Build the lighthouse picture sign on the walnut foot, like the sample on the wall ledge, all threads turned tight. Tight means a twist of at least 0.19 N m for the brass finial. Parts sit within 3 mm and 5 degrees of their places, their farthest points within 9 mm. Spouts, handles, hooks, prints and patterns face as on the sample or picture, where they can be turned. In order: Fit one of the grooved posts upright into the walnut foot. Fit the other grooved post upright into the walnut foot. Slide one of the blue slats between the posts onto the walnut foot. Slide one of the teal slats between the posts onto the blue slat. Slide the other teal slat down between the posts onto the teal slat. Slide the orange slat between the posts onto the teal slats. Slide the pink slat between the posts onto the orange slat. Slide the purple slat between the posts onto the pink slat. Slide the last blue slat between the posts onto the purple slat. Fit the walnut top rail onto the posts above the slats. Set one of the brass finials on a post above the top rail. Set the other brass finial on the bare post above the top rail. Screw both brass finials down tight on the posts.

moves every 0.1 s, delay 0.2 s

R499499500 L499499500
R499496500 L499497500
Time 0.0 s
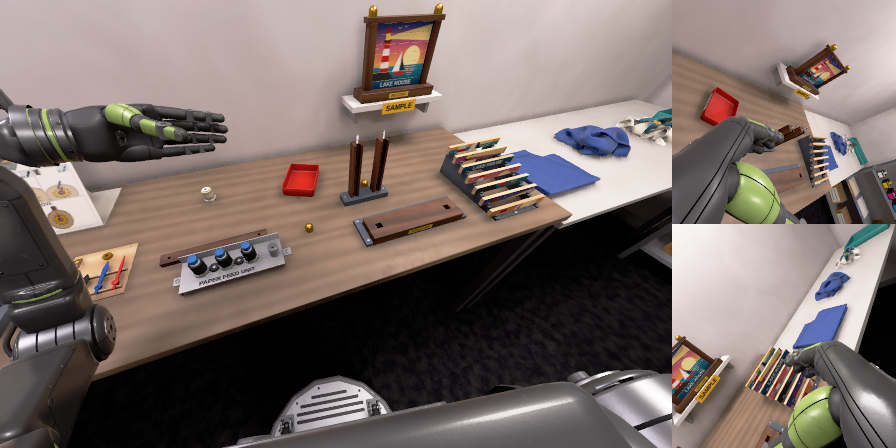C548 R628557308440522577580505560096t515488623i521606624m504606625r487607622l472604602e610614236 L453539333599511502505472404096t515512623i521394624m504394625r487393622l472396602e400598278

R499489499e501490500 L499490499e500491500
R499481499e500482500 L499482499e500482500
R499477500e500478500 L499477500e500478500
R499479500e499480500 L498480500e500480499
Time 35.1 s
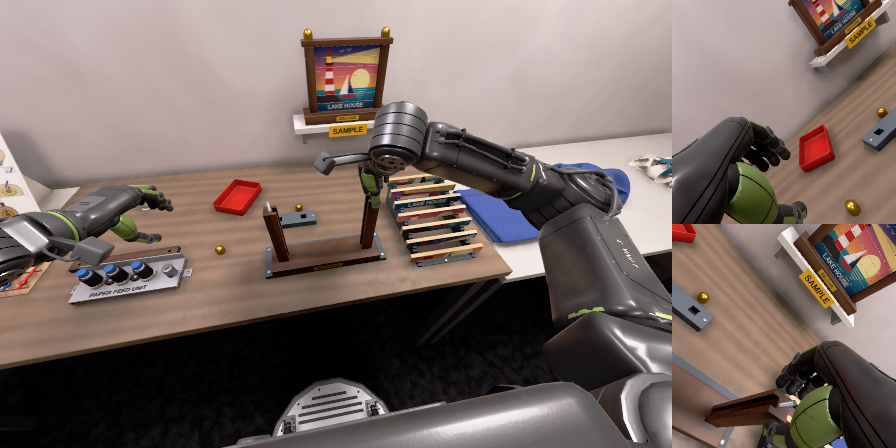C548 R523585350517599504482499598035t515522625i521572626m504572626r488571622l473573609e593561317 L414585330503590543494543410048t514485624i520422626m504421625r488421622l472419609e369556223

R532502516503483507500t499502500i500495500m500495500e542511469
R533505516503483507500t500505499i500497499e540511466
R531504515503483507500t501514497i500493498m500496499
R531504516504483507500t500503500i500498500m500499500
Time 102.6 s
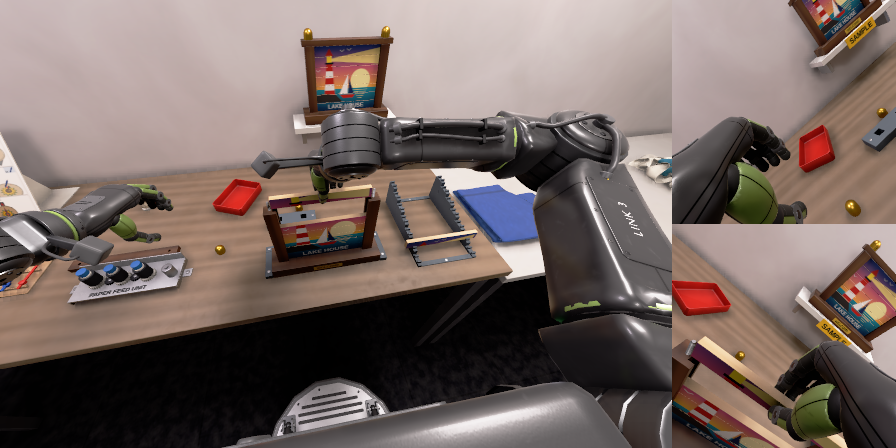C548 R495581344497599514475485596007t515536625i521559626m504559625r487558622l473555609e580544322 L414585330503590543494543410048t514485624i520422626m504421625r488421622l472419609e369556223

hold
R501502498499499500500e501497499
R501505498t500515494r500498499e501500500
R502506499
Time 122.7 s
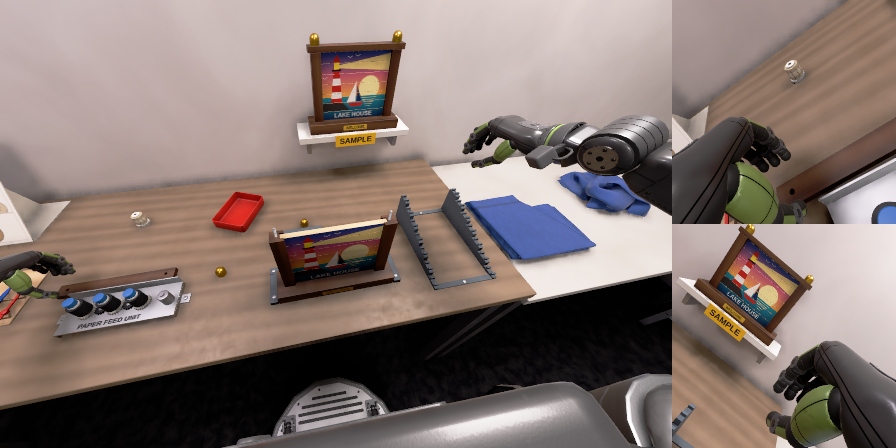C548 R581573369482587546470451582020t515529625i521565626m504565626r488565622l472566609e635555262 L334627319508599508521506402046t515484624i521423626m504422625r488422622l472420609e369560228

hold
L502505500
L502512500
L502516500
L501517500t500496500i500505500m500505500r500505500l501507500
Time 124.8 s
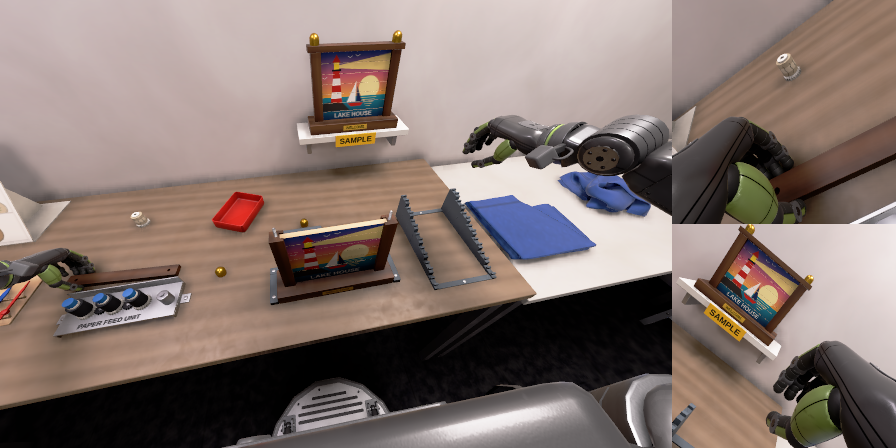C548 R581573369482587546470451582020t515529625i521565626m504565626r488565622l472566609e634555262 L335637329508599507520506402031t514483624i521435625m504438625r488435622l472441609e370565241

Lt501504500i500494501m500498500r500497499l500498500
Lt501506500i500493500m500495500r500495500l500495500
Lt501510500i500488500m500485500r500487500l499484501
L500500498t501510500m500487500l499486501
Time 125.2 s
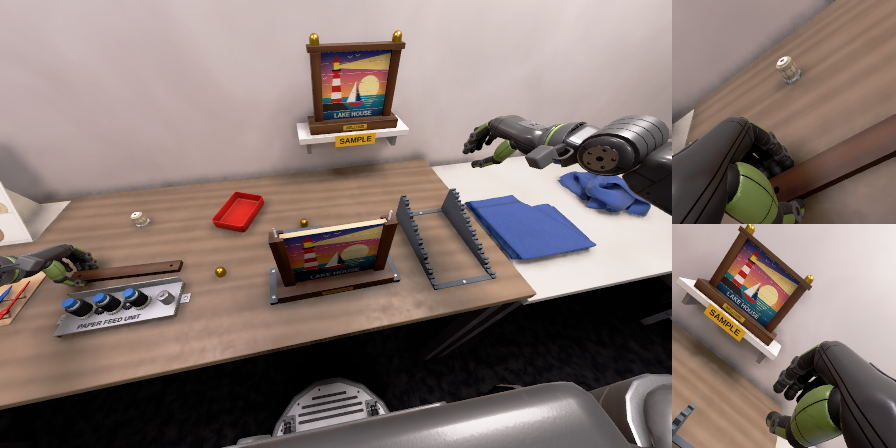C548 R581573369482587546470451582020t515529625i521565626m504565626r488565622l472566609e634555262 L335637331508599507521506402033t514483624i521433626m504436626r487434621l472439609e370565243

Lt501509500l500486500
Ll501493499
hold
hold
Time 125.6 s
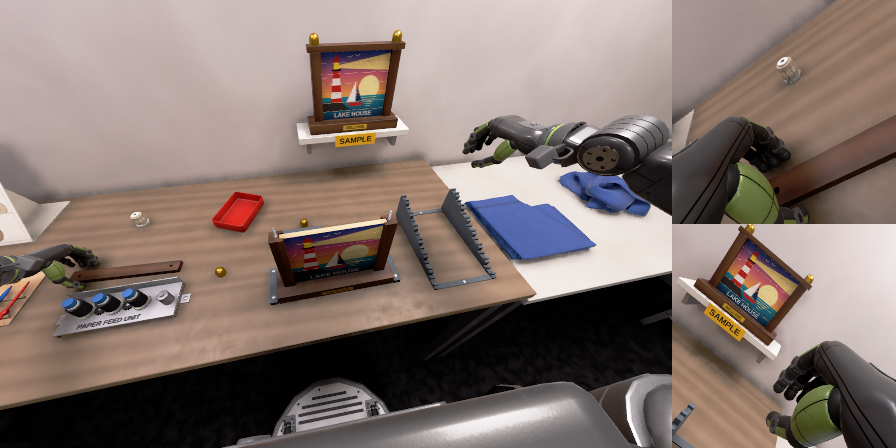C548 R581573369482587546470451582020t515529625i521565626m504565626r488565622l472566609e634555262 L335637331508599507520506402054t515491624i521422626m504422625r487422621l471423610e370565243

Lt500501500
L500499498
L500493498
L501486498t500500501
L502481499t500495501
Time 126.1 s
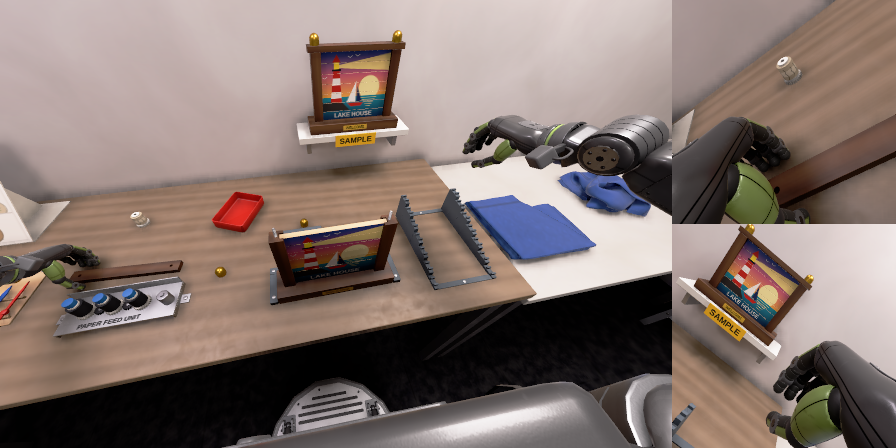C548 R581573369482587546470451582020t515529625i521565626m504565626r488565622l472566609e634555262 L335636331508599507520505402056t515492624i521422626m504421625r487421621l472419609e370565243

L505481500t500492500
L515486502
R501499499 L526492504
L533495506
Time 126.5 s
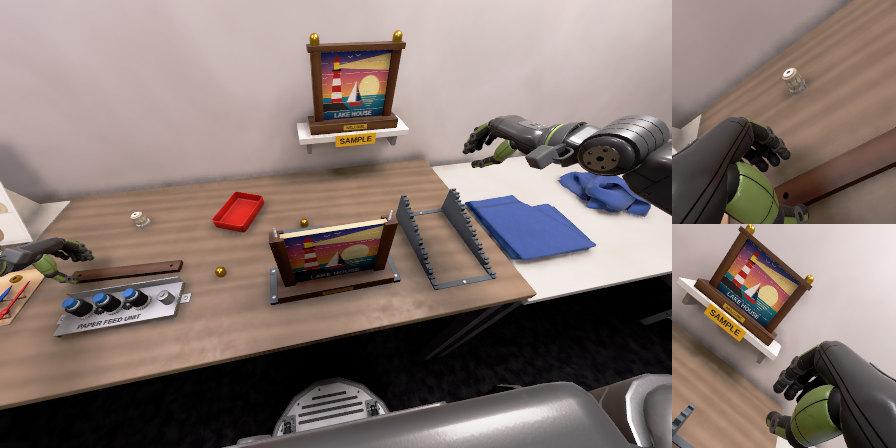C548 R581573369482587546470451582020t515529625i521565626m504565626r488565622l472566609e635555262 L336629331508599507521506402050t515487625i521422626m504421625r487421621l472419609e370563240

L536496507
L536496507
L533496506
L526497504e499495500
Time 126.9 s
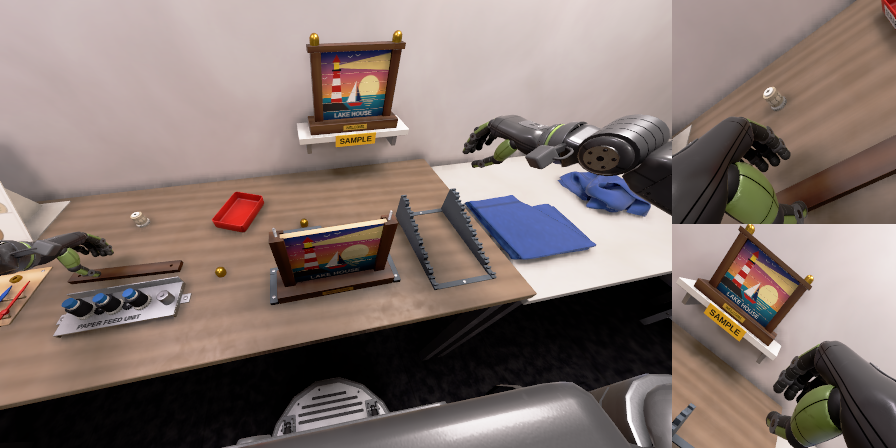C548 R581573369482587546470451582020t515529625i521565626m504565626r488565622l472566609e635555262 L350628334507599507521506402048t515485624i521422626m504421625r487421621l472419609e369561237

L517498502
L509498501
hold
hold
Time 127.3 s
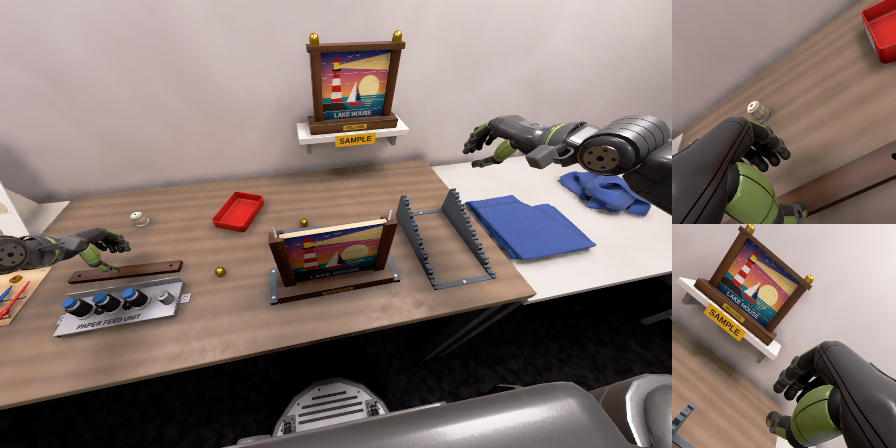C548 R581573369482587546470451582020t515529625i521565626m504565626r488565622l472566609e634555262 L360627336507599507521506402048t515485624i521422626m504421625r487421621l472419609e369559236

hold
hold
L501499496501502500500i500501500r500501500l500501500
L502499493501505500500t500495500i500503500m500502500
L502498492500505500500t499500500i500501500m500501500
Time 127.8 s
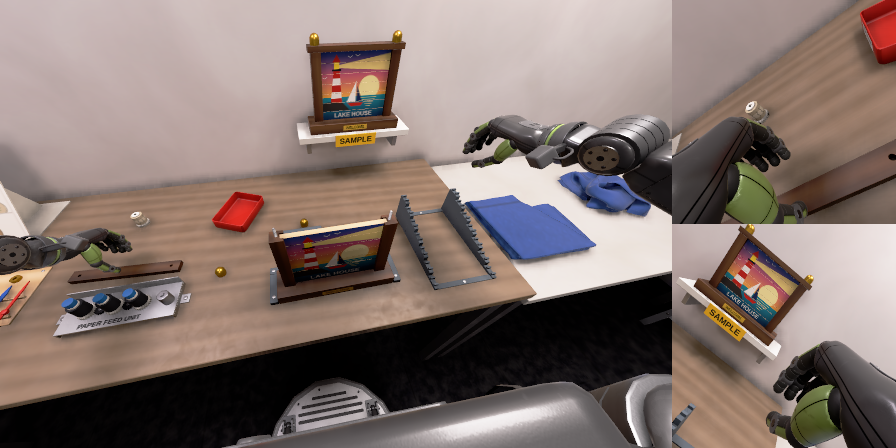C548 R581573369482587546470451582020t515529625i521565626m504565626r488565622l472566609e635555261 L360627336507599507520506402048t515485624i521422626m504421625r487421621l472419609e369559236

L501498493500504500500t499500500m500501500
L501499495t500501500
hold
hold
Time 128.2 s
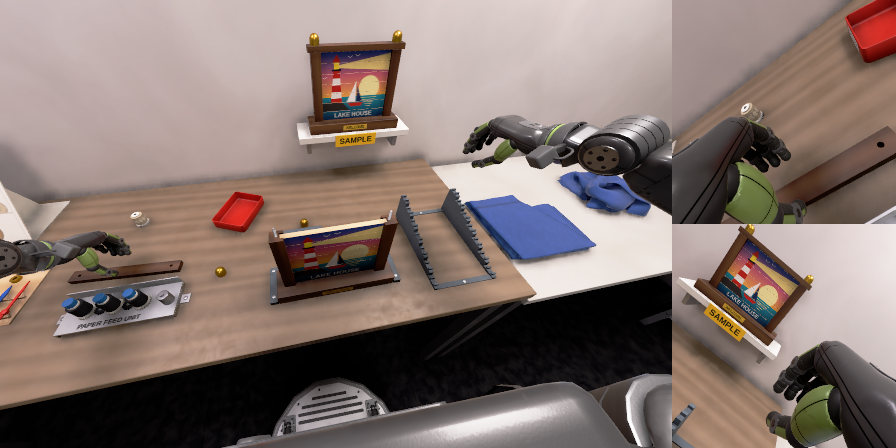C548 R581573369482587546470451582020t515529625i521565626m504565626r488565622l472566609e635555262 L361627333508599507514506401046t515484624i521423626m504422625r487422621l472420609e369559234

hold
L500506499
L500513499
L501516499
L500516499t500495500i500506500m500505500r500504500l500506500
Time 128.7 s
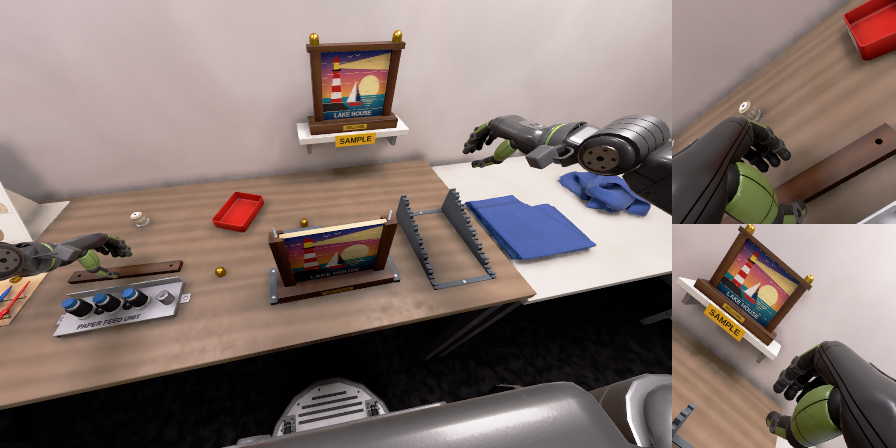C548 R581573369482587546470451582020t515529625i521565626m504565626r488565622l472566609e634555262 L361629333508599507514506401046t515484624i521423626m504422625r487422621l472420609e369559234

L500514499
L500511499i500506500m500505500r500504500l500506500
Lt500496500i500506500m500505500r500504500l500506500
Li500506500m500505500r500504500l500506500
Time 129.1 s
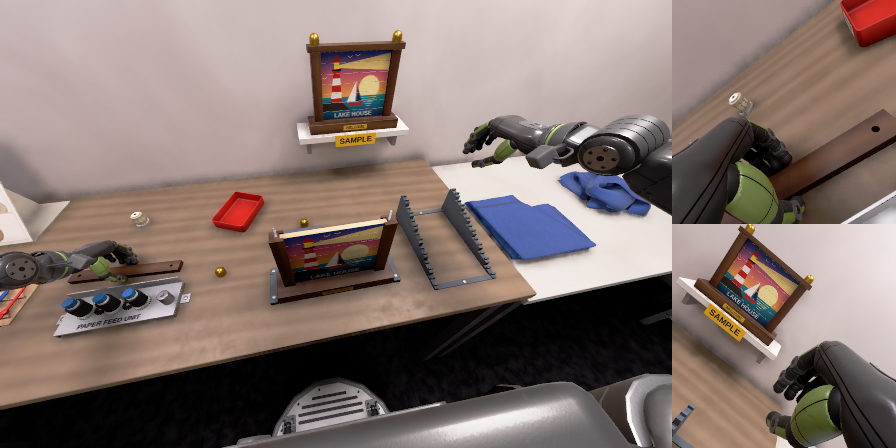C548 R581573369482587546470451582020t515529625i521565626m504565626r488565622l472566609e635555261 L361636333508599507514506401037t515480624i521428626m504427625r487425621l472425609e369561236

Lt500496500i500506500m500505500r500504500l500505500
Lt500495500i500501500m500505500r500504500l500505500
Lt500499500m500505500r500504500l500505500
Lm500502500r500504500l500505500
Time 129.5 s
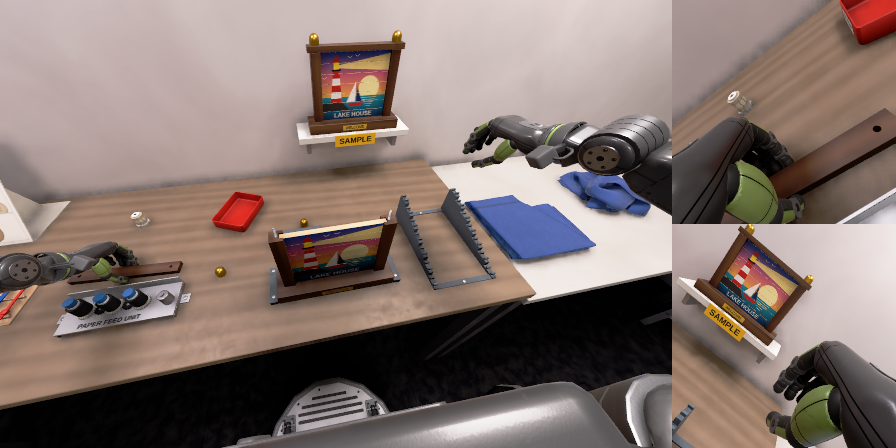C548 R581573369482587546470451582020t515529625i521565626m504565626r488565622l472566609e634555262 L361637333508599507514506401030t515479625i521434626m504433625r488430621l472432609e369561237

Lt500491498i500507498m500502499r500508500l501504500
L501500499t501483496i500511497m500503498
L501495499t502477494i500513497m500504498r500502500
L500487499i500511497r500503499
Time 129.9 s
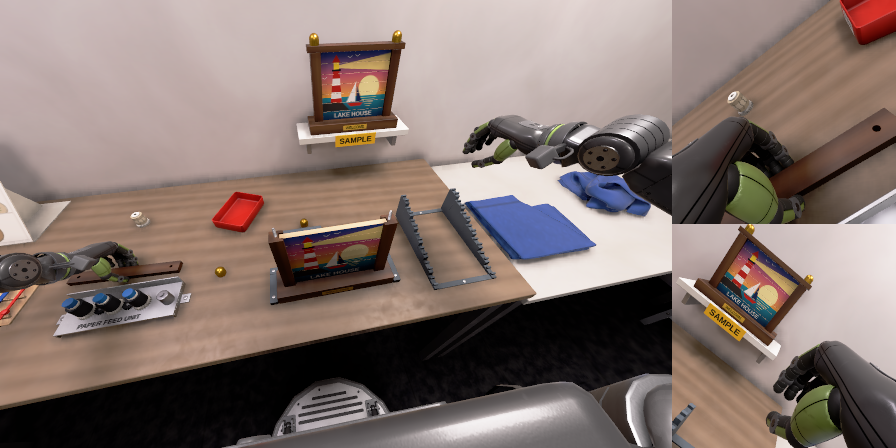C548 R581573369482587546470451582020t515529625i521565626m504565626r488565622l472566609e634555262 L361637333508599507514506401028t515478624i521435625m504435625r487436622l472438609e369561237

L500478499500500500500i499512497m501504499
L500474499t500479494
L500476499r501504499
L500482500t500480495m500505498
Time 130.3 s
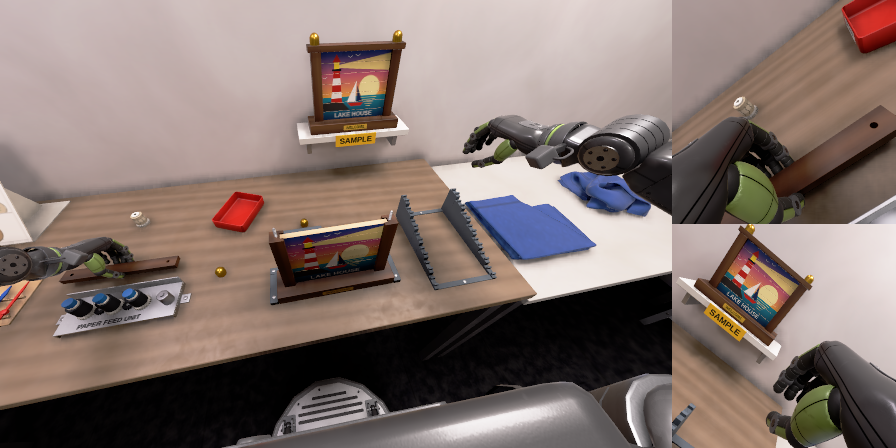C548 R581573369482587546470451582020t515529625i521565626m504565626r488565622l472566609e635555261 L361631333508599507514506401027t516477624i521435626m504435625r487436622l473438609e369560235

L501490500
hold
hold
hold
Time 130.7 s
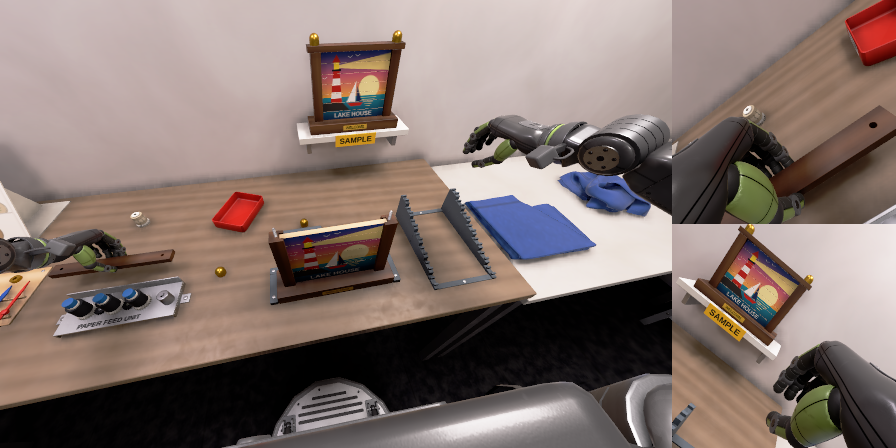C548 R581573369482587546470451582020t515529625i521565626m504565626r488565622l472566609e634555262 L361625333508599507514506401027t516477624i520435626m504435625r488436622l473438609e369559233

hold
L506490499499500501500
L513479499499500502500
L520468499498500503500
L525461498497500504500
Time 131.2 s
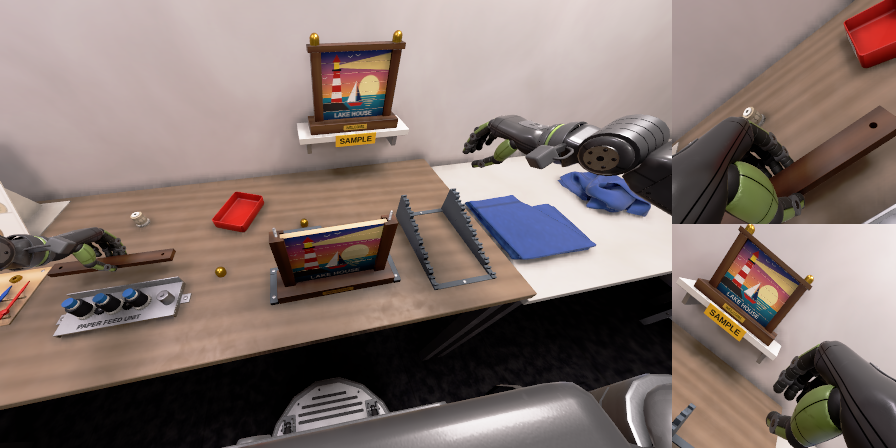C548 R581573369482587546470451582020t515529625i521565626m504565626r488565622l472566609e635555261 L363622333507600506514505401027t516477624i520435626m504435625r488436622l473438609e369559233

L531459498498500504500
L535460498500499503500
L539464498503499502500
L543468497505500502500
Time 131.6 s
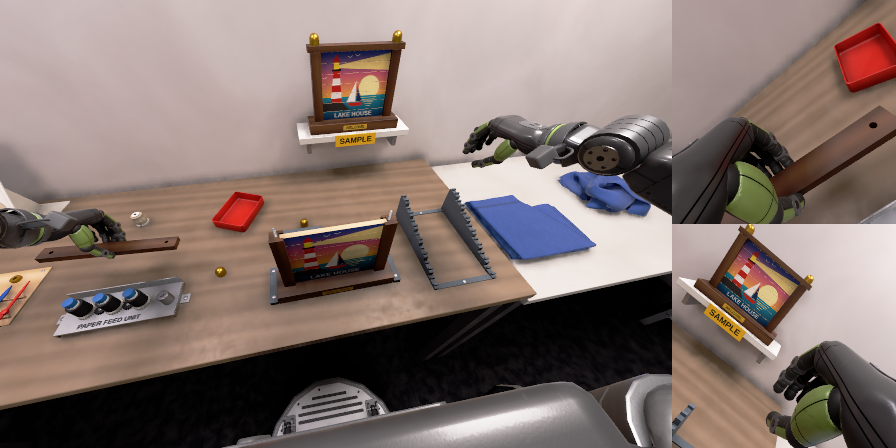C548 R581573369482587546470451582020t515529625i521565626m504565626r488565622l472566609e634555262 L374606332501600503514503401027t516477624i520435626m504435625r488436622l473438609e369556231

L545471497506501502500
L547474496507500501500t499479495m500504499
L548475496508500500500e501494507
L548475497508500500500e501493512
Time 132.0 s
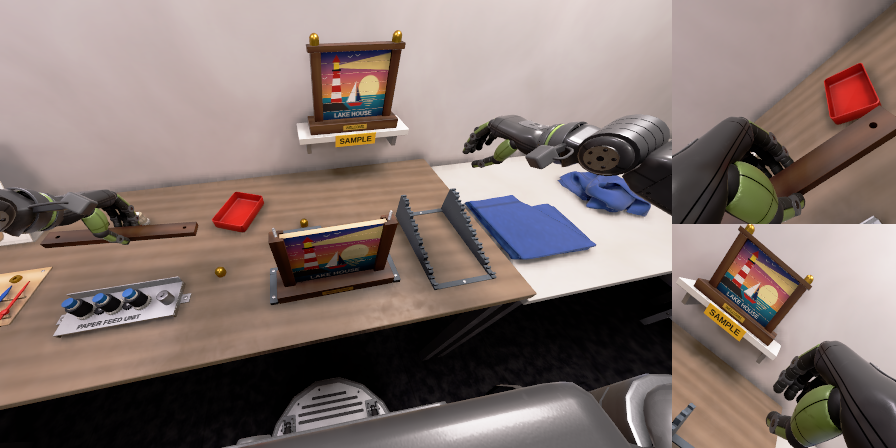C548 R581573369482587546470451582020t515529625i521565626m504565626r488565622l472566609e634555262 L393593331497599512514512402027t516477624i520435626m504435625r488436622l473438609e369555231

L547475497508500501500e502492519
L547477496506500501500e503490525
L548478497505500500500
L549481497503500500500
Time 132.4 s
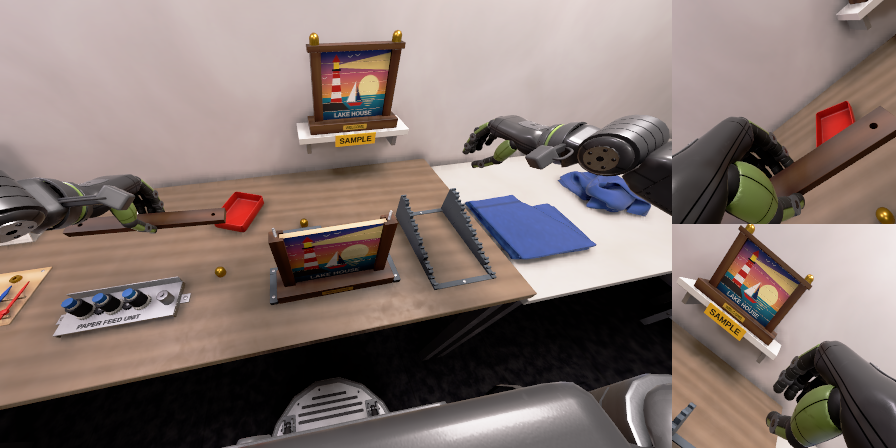C548 R581573369482587546470451582020t515529625i521565626m504565626r488565622l472566609e634555262 L413582331496597524515524404027t515477625i520435626m504435625r488436622l473438609e369552236

L550483498
L550485498
L551488498497500499500
L551490498495500499500e532476551
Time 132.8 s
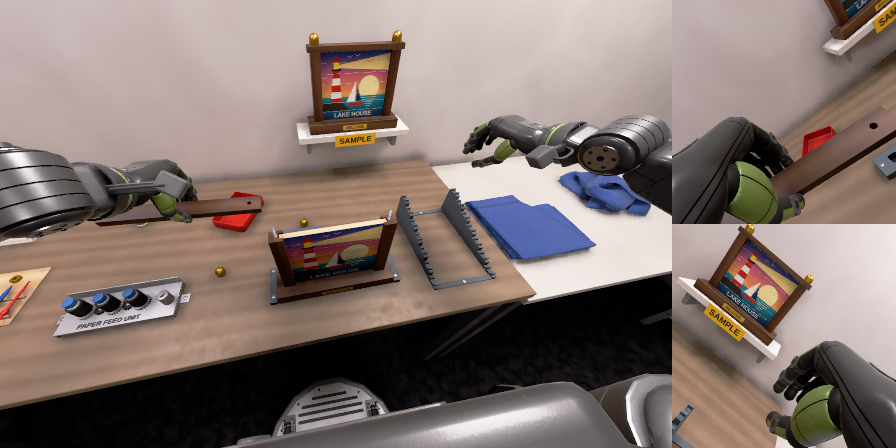C548 R581573369482587546470451582020t515529625i521565626m504565626r488565622l472566609e634555262 L435574330496596528515528405027t515477625i520435626m504435625r488436622l473438609e373546253

L551492498493500499500t499480494r500505498e537475548
L552494498492500499500e541478545
L552495498491500499500e544482541
L551496498491500498500e546484535
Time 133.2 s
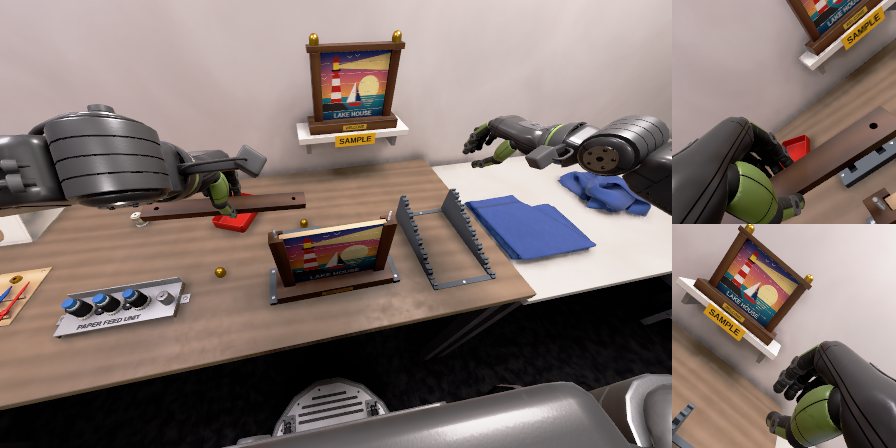C548 R581573369482587546470451582020t515529625i521565626m504565626r488565622l472566609e634555261 L458571329497598519515520403027t515477625i520435626m504435625r487436622l473438609e386537275

L550497498492500498500
L548498498493501498500
L541501498496501497500
L534505498499500496500
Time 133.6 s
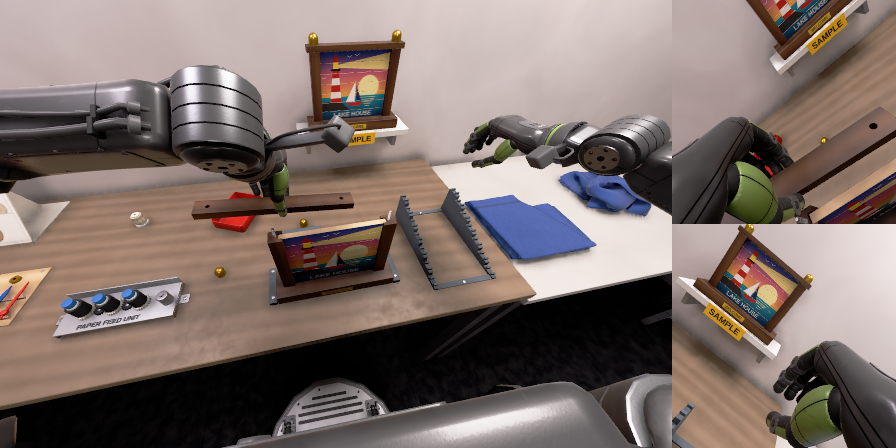C548 R581573369482587546470451582020t515529625i521565626m504565626r488565622l472566609e634555261 L481570329499600506515506401027t515477624i520435626m504435625r487436622l473438609e406529291

L530508498502500495500
L528510497503500495500
L522508497503500495500
L516506498503500496500
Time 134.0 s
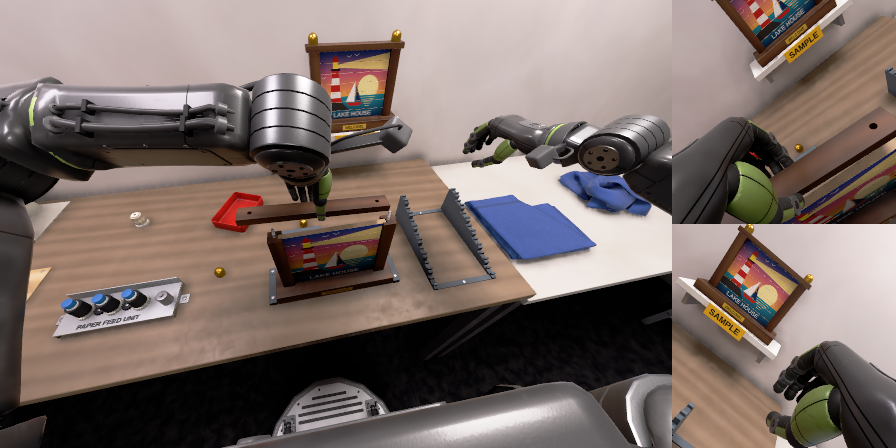C548 R581573369482587546470451582020t515529625i521565626m504565626r488565622l472566609e634555261 L497573328505600505515505401027t515477624i520435626m504435625r487436622l473438609e420530299

L508503498
hold
hold
hold
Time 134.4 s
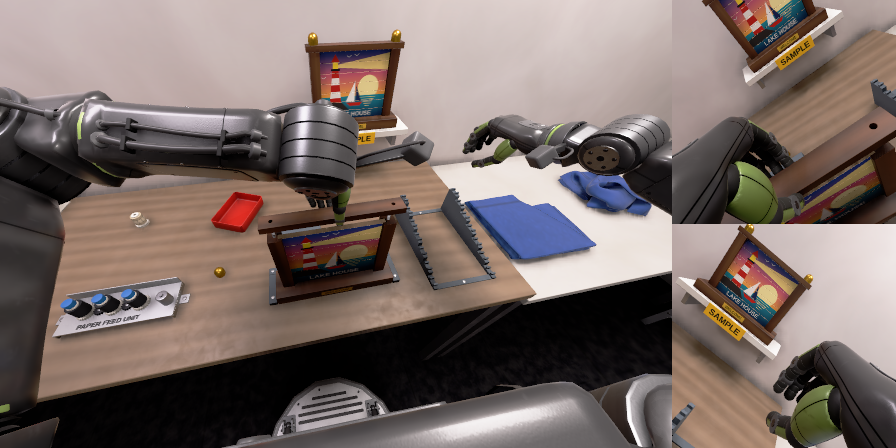C548 R581573369482587546470451582020t515529625i521565626m504565626r488565622l472566609e634555261 L503575328509599508516507401027t515477624i520435626m504435625r487436622l473438609e425532301

hold
L498499499t498480495i500512496m500503499
L497499498e500495498
Le500497499
hold
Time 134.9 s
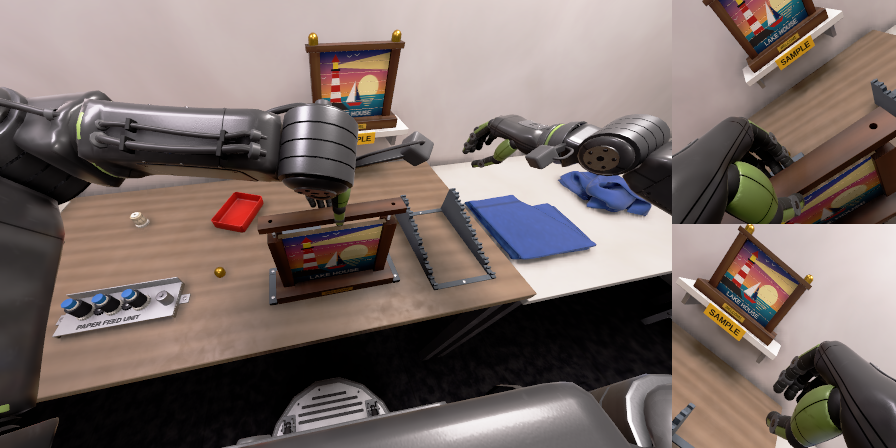C548 R581573369482587546470451582020t515529625i521565626m504565626r488565622l472566609e634555261 L503575328509599508516507401027t515477624i520435626m504435625r487436622l473438609e425532301

hold
L499501500499498500500
L499504500499497501500
L500506499
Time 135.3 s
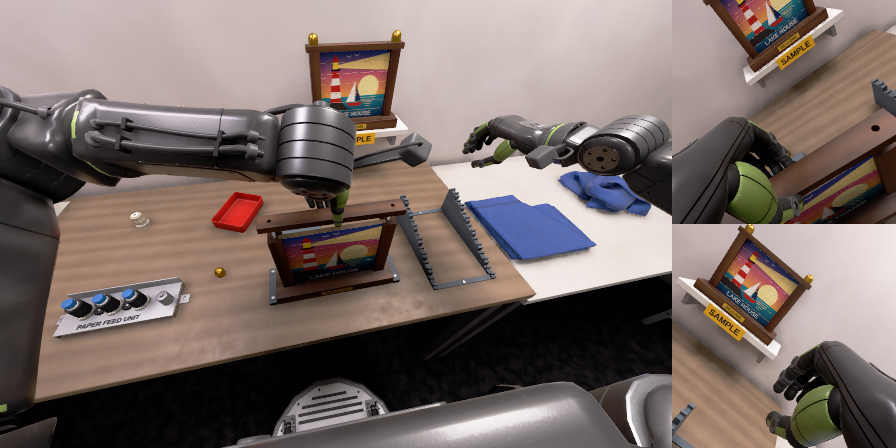C548 R581573369482587546470451582020t515529625i521565626m504565626r488565622l472566609e634555261 L502575328509599508516507401027t514477624i521436625m504435625r487436622l473438609e425531301

L500507499
hold
L499501498
hold
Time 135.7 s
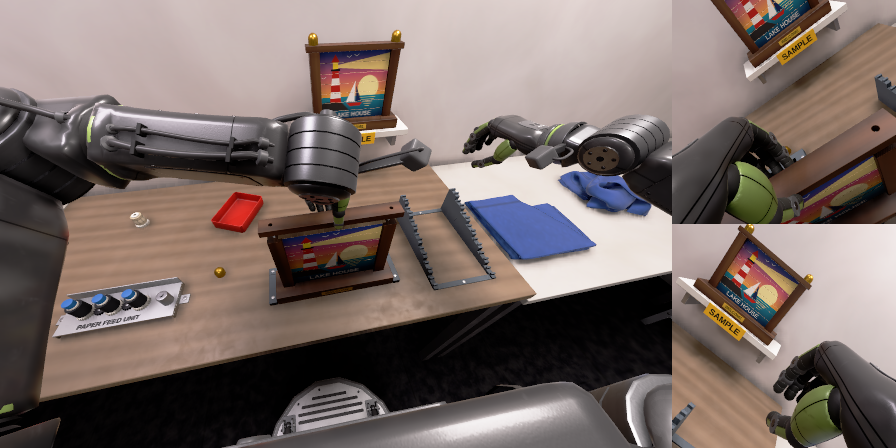C548 R581573369482587546470451582020t515529625i521565626m504565626r488565622l472566609e634555261 L502578328508599508518506402027t514477624i521436625m504435625r487436622l473438609e426532302

hold
L499502499
L498506499499500500500
L498507499
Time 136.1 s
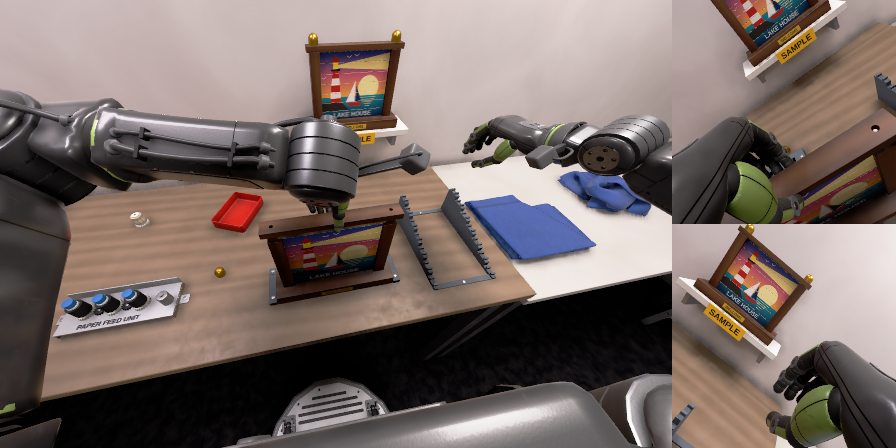C548 R581573369482587546470451582020t515529625i521565626m504565626r488565622l472566609e634555261 L502579328508599508518506402027t514477624i521436625m504435625r487436622l473438609e426533302

L498506500499501499500t500484496i500508498m500502499r501504499
L499504499t500495499i500503499m500501500r500501500
L499500499t500501500i500499500m500499500r500499500l500499500
L498491502500503502500t499503500i500497500m500497500r500497500l500496500
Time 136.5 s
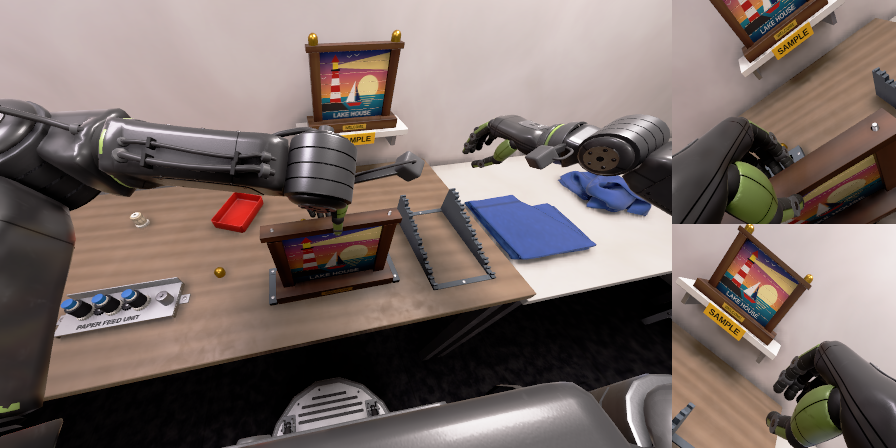C548 R581573369482587546470451582020t515529625i521565626m504565626r488565622l472566609e634555261 L502582328509599506517504402027t515477624i521435626m504435625r487436622l473438609e425535302

L496482507499506504500t499500500i500499500m500499500r500499500l500498500
L492477513500509504500t500501500i500498500m500497500r500497500l500497500
L489478517502513504500t500502500i500493500m500494500r500492500l500489500
L487484518505515503500t501501500
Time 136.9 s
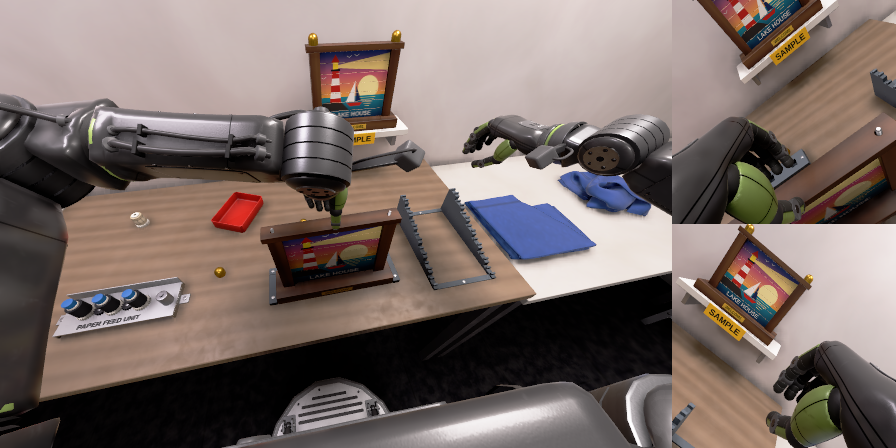C548 R581573369482587546470451582020t515529625i521565626m504565626r488565622l472566609e634555261 L501578331505600505511504401032t514480625i521433626m504433625r487434622l473436609e424533302

L487492518508515501500t501500500e478503492
L487498517509515500500t501499500i500499500l500497500
L488502517509515499500t500499500
L488505517509515498500t500499500
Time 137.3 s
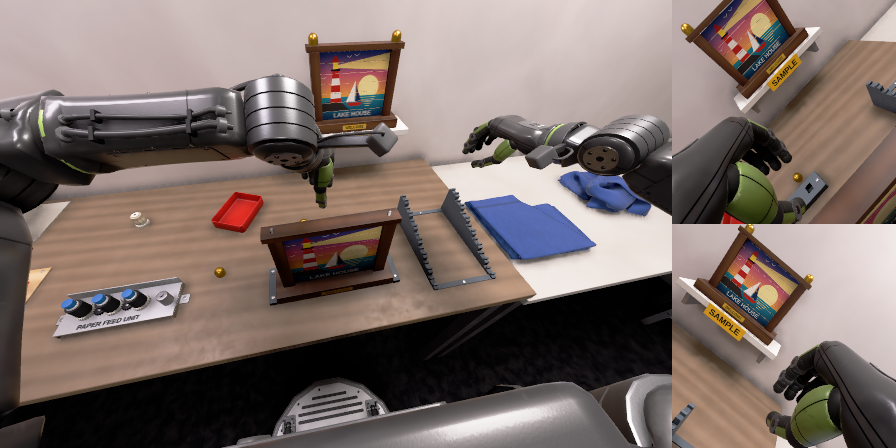C548 R581573369482587546470451582020t515529625i521565626m504565626r488565622l472566609e634555261 L496572339503599512489513401039t515481625i521426626m504427625r487426622l473425609e416533298

L488508517508515498500
L487511519507516499500
L486514520506516499500
L486518520502517500500
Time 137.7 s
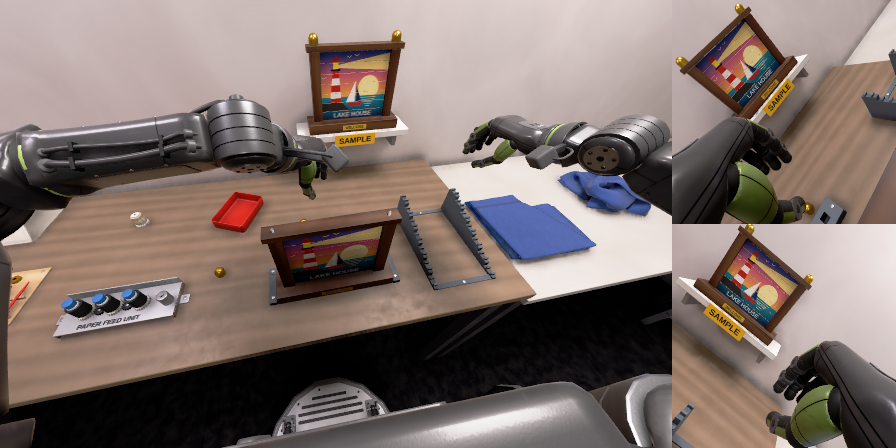C548 R581573369482587546470451582020t515529625i521565626m504565626r488565622l472566609e634555261 L491575348509597523467525409038t515480625i521427626m504427625r487426622l473424609e405540295

L487521521499517502500
L488524521497515504500
L489527520494514506500
L490527519493514507500
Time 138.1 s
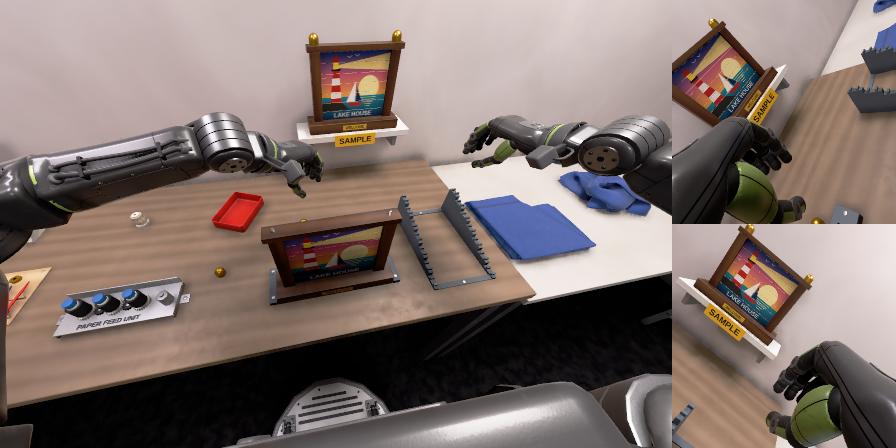C548 R581573369482587546470451582020t515529625i521565626m504565626r488565622l472566609e634555261 L486584358513597522444525421038t515480625i521427626m504427625r487426622l473424609e399548292

L489527519493514507500
L489529518494515506500
L490530518494514506500e520515513
L491529515495512505500e522515513
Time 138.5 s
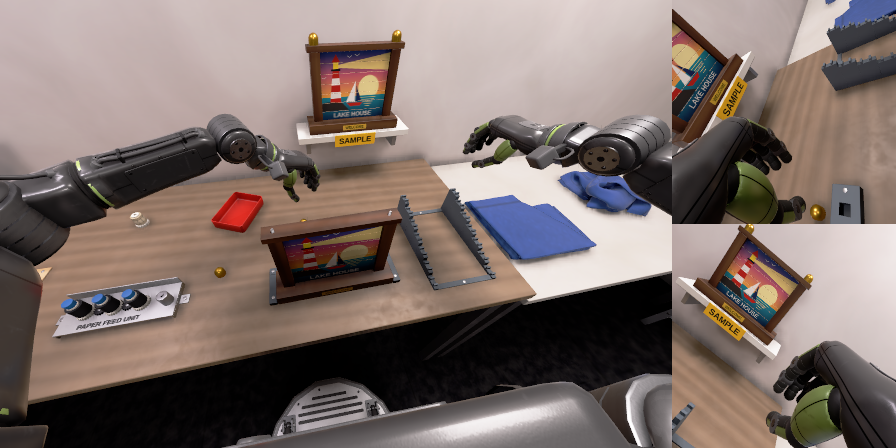C548 R581573369482587546470451582020t515529625i521565626m504565626r488565622l472566609e634555261 L481597366506599508427510433038t515480625i521427626m504427625r487426622l473424609e403553295

L492528512497511504500e519518509
L493528510499509502500e516518507
L494529508500507501500
L495530506500505501500
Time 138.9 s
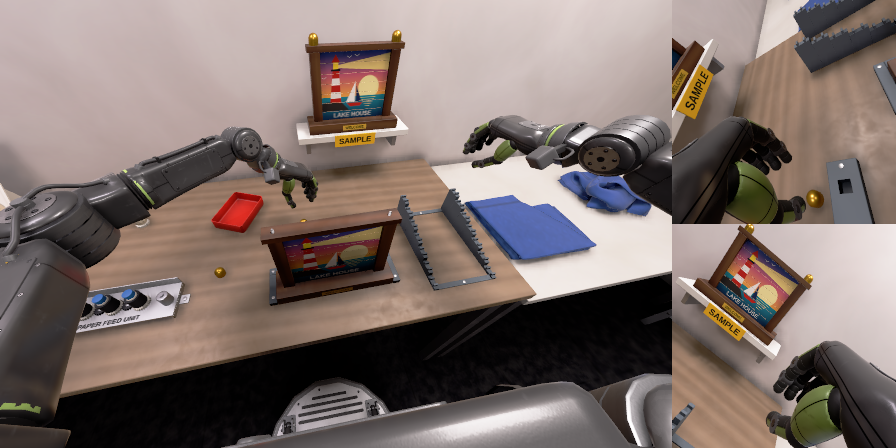C548 R581574369482587546470451582020t515529625i521565626m504565626r488565622l472566609e634555261 L478611373501600500415501447038t515480625i521427626m504427625r487426622l473424609e412561300

L496527506501505500500
L496523504501504500500
L497517503500503500500
L498508501
